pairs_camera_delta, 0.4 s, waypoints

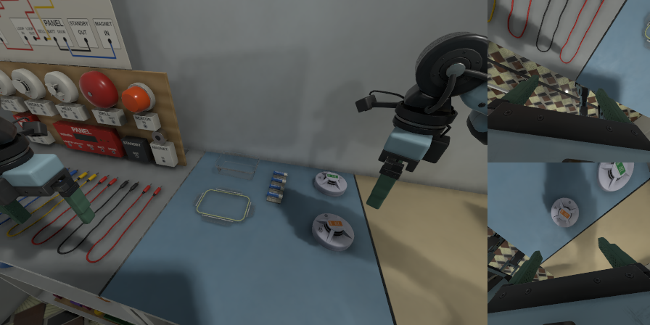R 269 41 377, 1 81 59, 68 -44 59, 108. L -345 96 356, 0 80 60, 100 0 0, 110. Base. Camera 472, 0 -79 -61

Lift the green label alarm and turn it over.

R: position x=+5 y=-8 z=+37 rotation rx=+0.7 ry=+20.7 rz=+15.2 | L: position x=+0 y=-1 z=-1 rotation rx=+0.1 ry=+0.0 rz=+0.0 | base forward=+0 left=+0 turn_left=+0.0
